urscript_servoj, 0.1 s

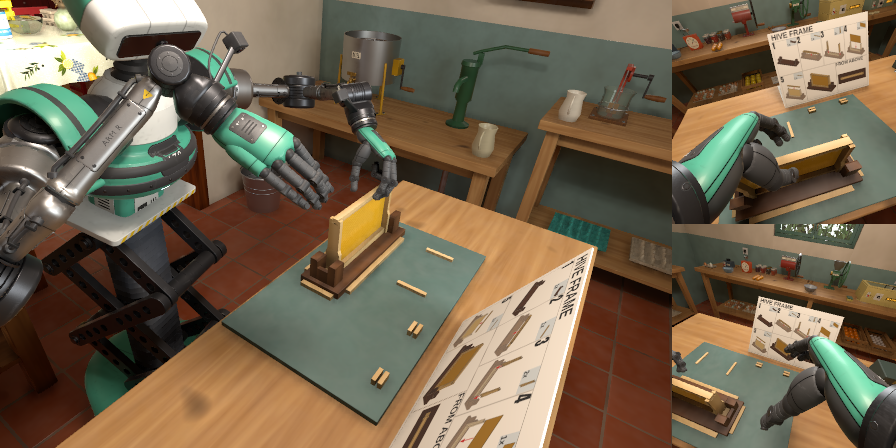R joints 80 57 -34 127 68 -91 80, 488 -150 332, 20 46 -87, 96 -25 9, 96, tips 15 -12 123, 21 106 124, 4 106 125, -13 107 122, -28 104 102. L joints 80 62 -59 113 81 -61 48, 534 133 192, -9 -45 -89, -98 17 1, 42, tips 14 -18 125, 24 -75 126, 7 -76 125, -10 -40 65, -21 -39 58. Torso joints 203. Base. Camera 729 -674 629, -26 80 -54, 93 35 7
servoj([1.3918, 0.9918, -0.5950, 2.2142, 1.1798, -1.5947, 1.3908]) # right
rq_move(0) # right
set_thumb([0.015, -0.012, 0.123]) # right
set_index([0.021, 0.106, 0.124]) # right
set_middle([0.004, 0.106, 0.125]) # right
set_ring([-0.013, 0.107, 0.122]) # right
set_little([-0.028, 0.104, 0.102]) # right
servoj([1.3908, 1.0793, -1.0352, 1.9693, 1.4089, -1.0685, 0.8365]) # left
rq_move(143) # left
set_thumb([0.014, -0.018, 0.125]) # left
set_index([0.024, -0.075, 0.126]) # left
set_middle([0.007, -0.076, 0.125]) # left
set_ring([-0.010, -0.040, 0.065]) # left
set_little([-0.021, -0.039, 0.058]) # left
set_torso([0.203])
set_base([0.000, 0.000, 0.0000])

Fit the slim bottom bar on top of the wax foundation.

servoj([1.3928, 0.9908, -0.5957, 2.2146, 1.1792, -1.5958, 1.3916]) # right
servoj([1.4211, 1.0991, -1.0002, 1.9728, 1.4607, -1.1157, 0.8222]) # left
rq_move(94) # left
set_thumb([0.015, -0.009, 0.125]) # left
set_index([0.024, -0.084, 0.126]) # left
set_middle([0.007, -0.085, 0.125]) # left
set_ring([-0.010, -0.041, 0.065]) # left
set_little([-0.021, -0.039, 0.059]) # left
set_base([0.000, 0.000, -0.0002])
